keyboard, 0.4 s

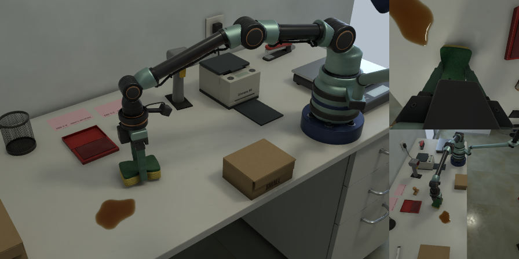R -148 695 866, 1 100 0, -37 0 93, 49. Camera 721, -1 55 83, 100 1 0

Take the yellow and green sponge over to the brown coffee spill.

> f6 x2
